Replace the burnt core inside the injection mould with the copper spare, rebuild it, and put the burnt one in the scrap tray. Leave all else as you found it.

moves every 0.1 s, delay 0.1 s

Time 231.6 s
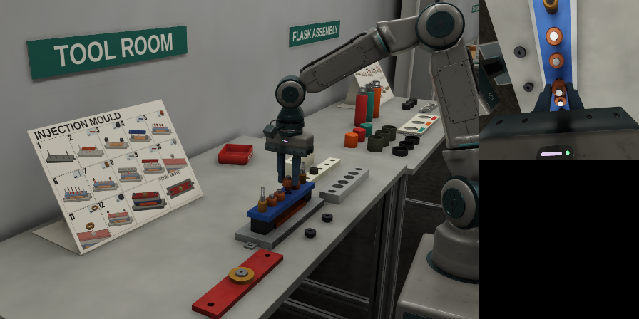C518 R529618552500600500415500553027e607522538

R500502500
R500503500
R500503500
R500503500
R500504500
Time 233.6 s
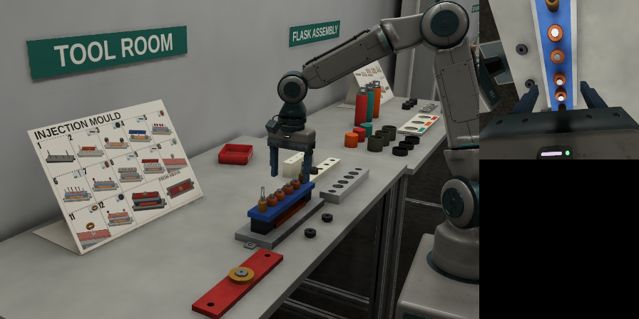C518 R532612555500600500415499553078e611520535

R534502537
R538512542
R539514542
R538515541
R539515541e515503513
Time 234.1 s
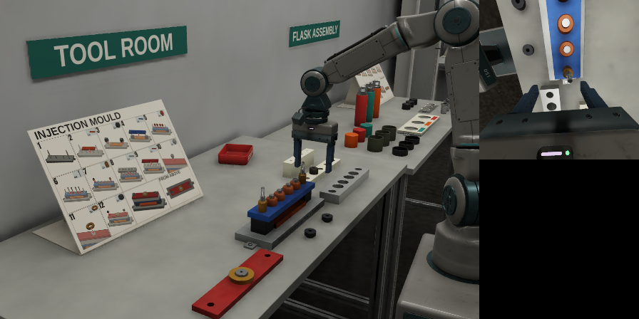C518 R549616573500600500415500553078e617519534

R539516542
R539516542
R537515541
R536514538
R530512532
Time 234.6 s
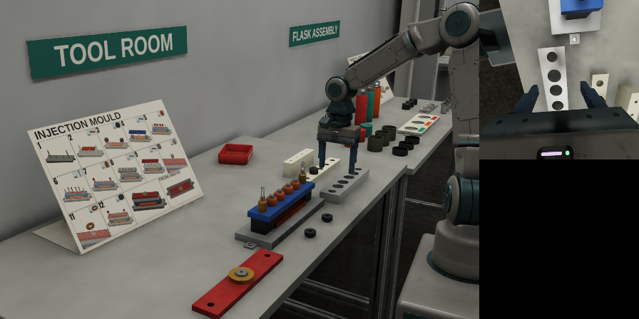C518 R569624595500600500415500553078e625521542

R522508523
R511504512
hold
hold
hold
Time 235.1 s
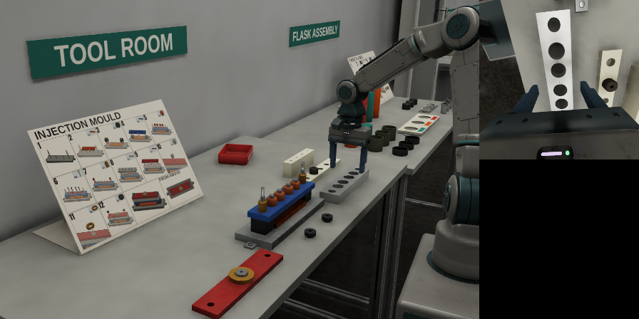C518 R577627603500600500415500553078e628524548

R500500500
R500502500
R500509500
R500518500
R500522500
R500522500
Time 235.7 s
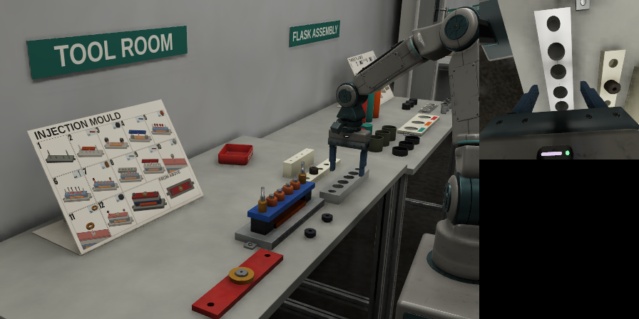C518 R577631603500600500415500553078e628525550

R499517500
R500513500
R500507500
hold
hold
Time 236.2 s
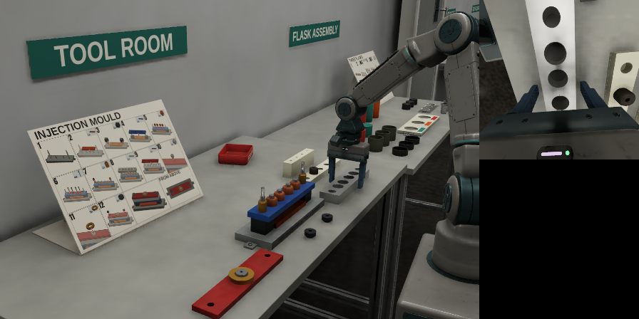C518 R577639603500600500415500553078e627528555

hold
R500499500500500501460
R500500500500500501460
R500500500500500500460
R500500500500500500490
R500497500500500500490
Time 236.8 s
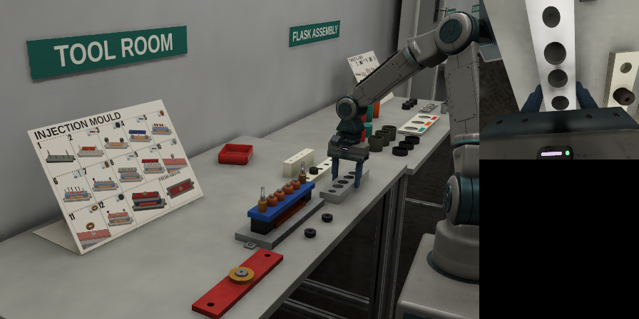C518 R577639603500600500415500553058e627527554

R500492500500500500490
R499479498
R497464494
R493453485
R488452475
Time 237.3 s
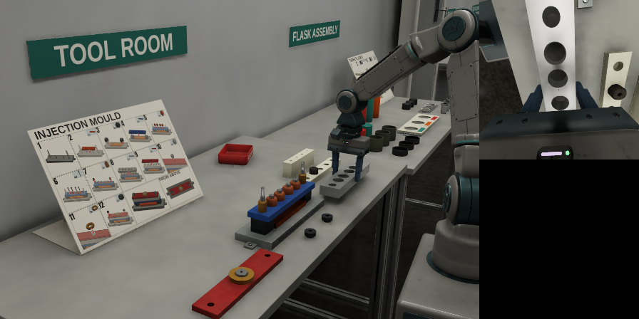C518 R576632602499600500415499553058e628525549

R482458466
R478466460
R474472458
R471476456
R468479457
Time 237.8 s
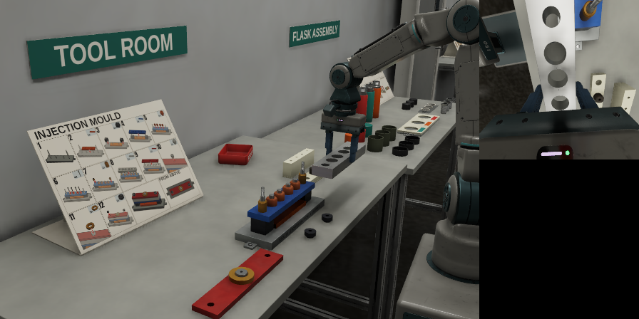C518 R567613585499600500415499553058e623517528

R466481458
R464481460
R462481461e495501502
R460482463e495503513
R459482466499500500500e491505521
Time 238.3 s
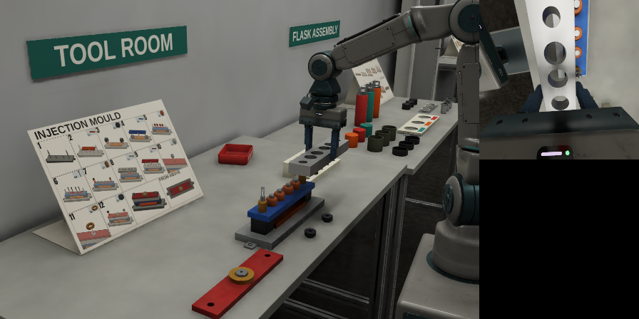C518 R549603563500600501415500553058e619515519

R457487468
R458495471
R467505478
R481513488
R493514495500500500500
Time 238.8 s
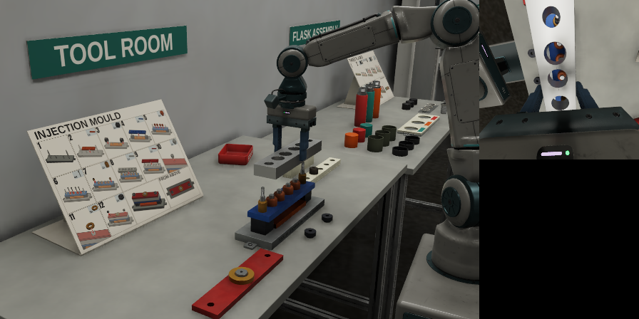C518 R528600547500600500415500553058e611519532

hold
R500500500
hold
hold
R501498500
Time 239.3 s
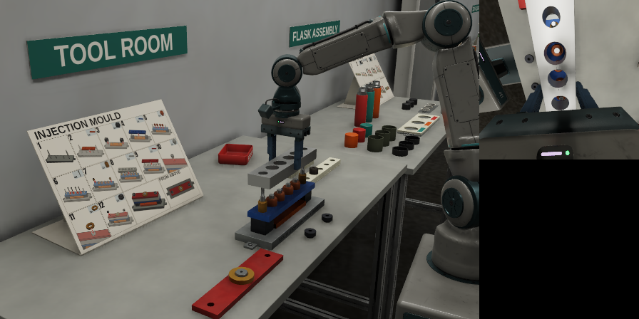C518 R526605546500600500415500553058e609521535

R501500500
R501502501
R500503501
R500503500
R500503499
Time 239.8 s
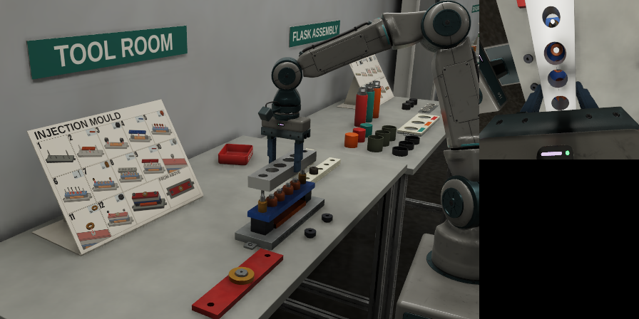C518 R526607547500600500415500553058e609521536

R501503500
R501503500
R501503500
R500503499
R500503500
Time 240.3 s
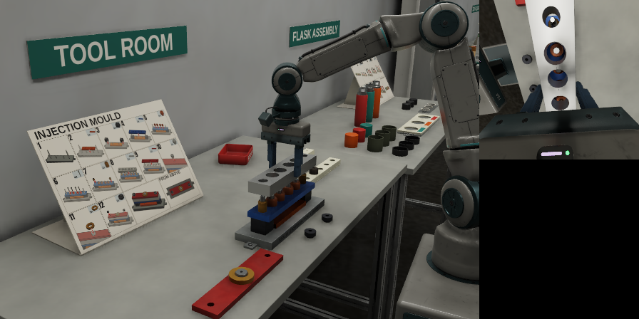C518 R526610546500600500415500553058e608521537

R500503500
R500502500
R500502500
R501503500
R501503500
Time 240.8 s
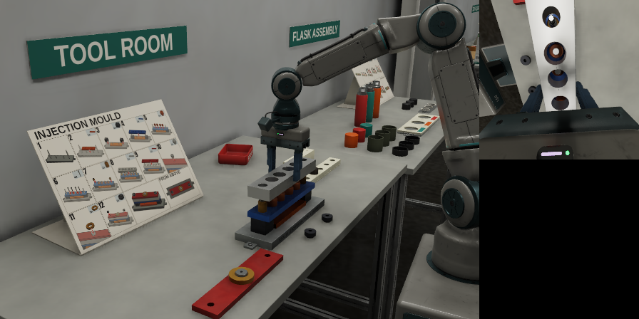C518 R526612547500600500415500553058e607522538

R501503500
R500503500
R500503500
R500502499
R500503499
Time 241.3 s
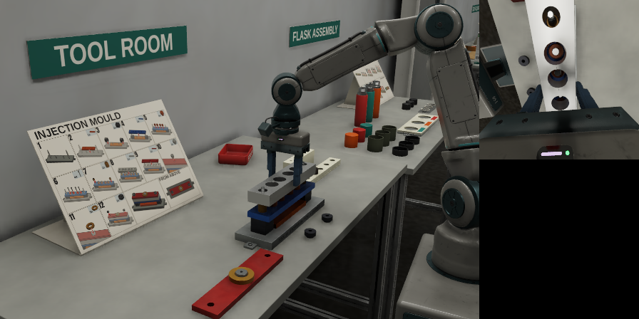C518 R526615547500600500415500553058e606523539

R501503500
R501503500
R501503500
R500503500
R500503500
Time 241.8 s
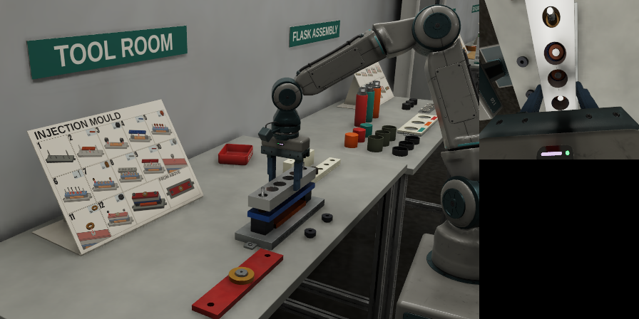C518 R526619546500600500415500553058e606523540

R500502500
R500502500
R500503500
R501503500
R501502499
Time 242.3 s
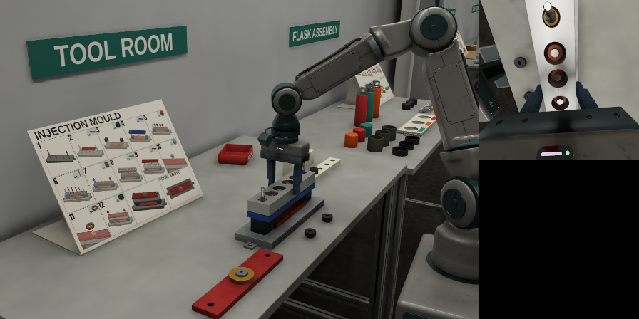C518 R526621547500600500415500553058e604524541

hold
hold
R500498500500500500500
hold
hold
hold
R500497500
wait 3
R500500500500500500520
R501501500
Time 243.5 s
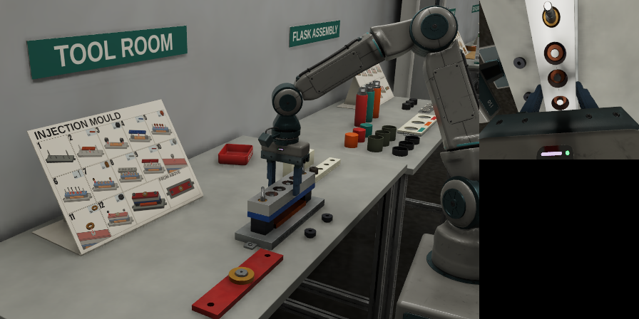C518 R526621547499600500415499553058e605524541

R501502500500500499500
hold
R500498500
R501487500
R499477498
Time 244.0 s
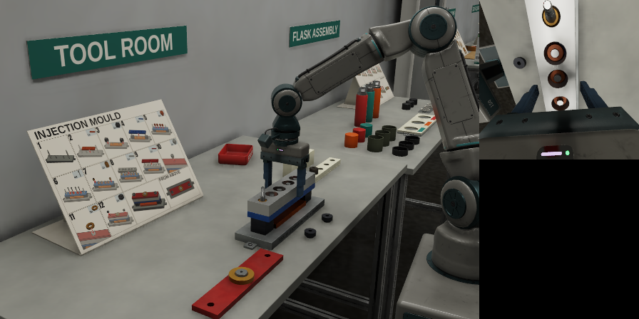C518 R526622547500600500415500553078e604524541

R493471490
R486473481
R477486468
R472499458
R471509452
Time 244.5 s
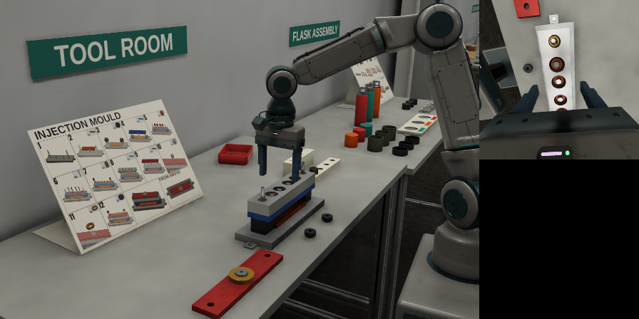C518 R520610539500600500415500553078e603522537

R474511451
R476512450e468512498
R478512449
R481512448
R484512446
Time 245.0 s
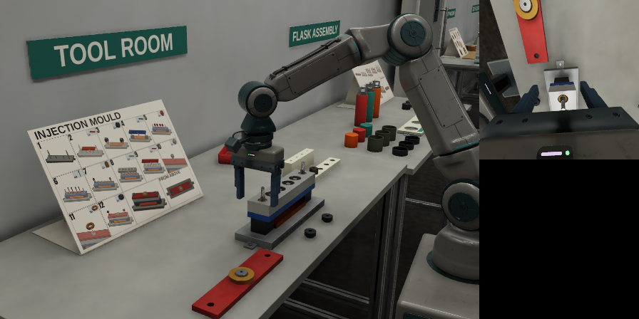C518 R507615513500600500415500553078e586528536

R487511446
R489512446
R492513447
R494515451e475513482
R497518465
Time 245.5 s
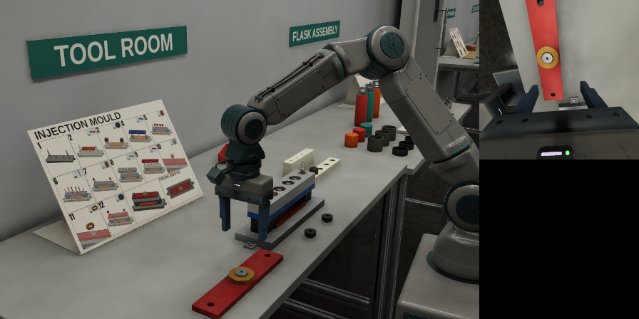C518 R500622485500600500415500553078e572534526

R499519480
R500512493
R500504498
hold
hold
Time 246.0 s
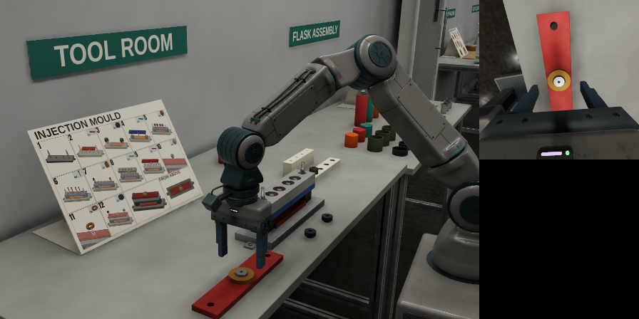C518 R499629475500600500415500553078e565538522

R500509501
R500518501500500499500
R501523500
R500521499
R500517501
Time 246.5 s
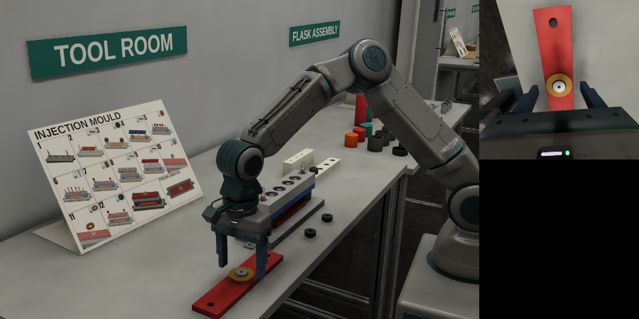C518 R499637475501600500415500553078e562541522

R500513500
R501507500
hold
hold
hold
hold
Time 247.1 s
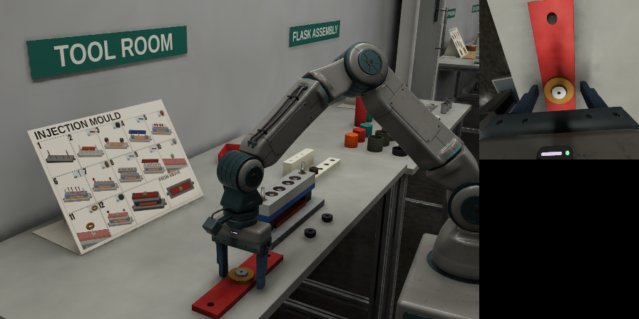C518 R499640475500600500415500553078e561542522

R500500500500500500460
R500500500500500500460
R500500500500500500460
R500500500500500500490
R500497500500500500490
R500491500500500500490
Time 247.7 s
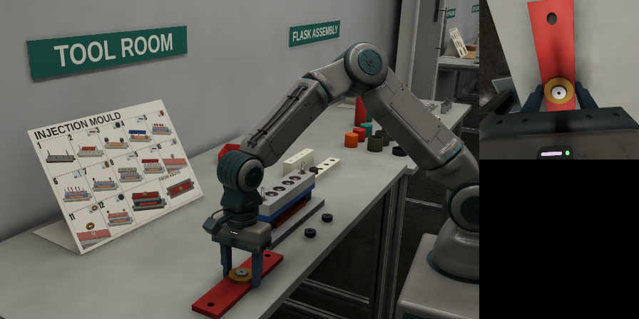C518 R499640475500600500415500553058e561542522

R504480503
R510467508
R520463516500499501500
R528464526
R534470534e546473514
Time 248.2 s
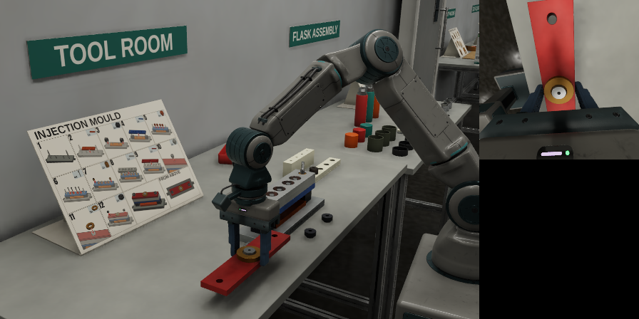C518 R504628479500600500415500552058e569535524

R535475539e548476512
R532478542e548478506
R529478544
R524479547
R520479549
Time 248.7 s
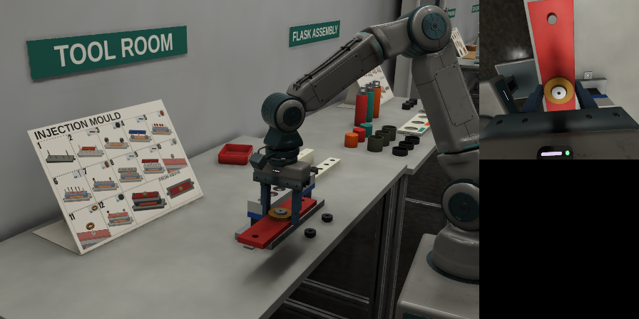C518 R522616503500600500415500552058e599521527

R515479551
R511479552
R507479553
R502479554
R498482552
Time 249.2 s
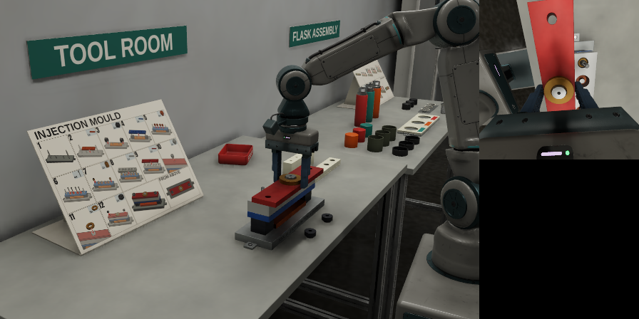C518 R527607527500600500415500552058e609518525

R495487550
R494495539
R496505523
R498509509
hold
